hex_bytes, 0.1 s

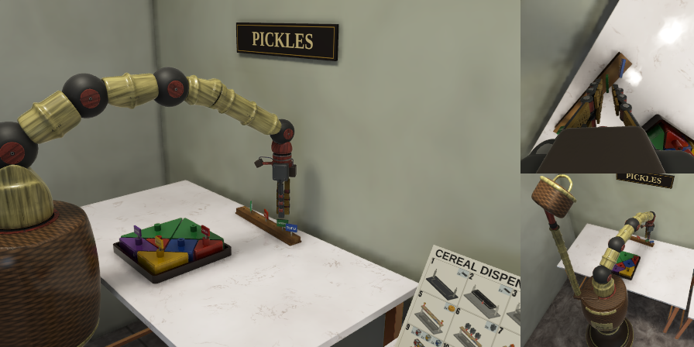R 67 658 1611, 0 100 1, -21 1 -98, 19. Base. Camera 757, 0 31 95, 100 1 0

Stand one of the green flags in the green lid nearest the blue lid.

800800862800800800DC4800800800
